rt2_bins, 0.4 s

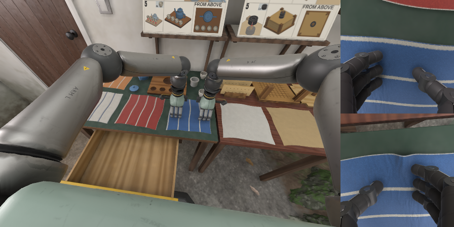R 607 -126 799, -1 0 -100, -100 -1 1, 44, tips 0 -30 145, 23 29 147, 0 31 147, -23 30 147. L 607 33 799, 0 0 -100, 100 1 0, 44, tips 0 32 145, 23 -30 147, 0 -29 147, -23 -30 147. Base. Camera 131 9 1376, 62 8 -78, 13 -99 0

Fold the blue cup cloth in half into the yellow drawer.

0 128 128 127 128 133 128 164 128 128 128 128 128 128 128 127 128 128 127 127 128 128 126 127 133 128 168 128 128 129 128 129 129 128 128 128 128 129 128 128 128 128
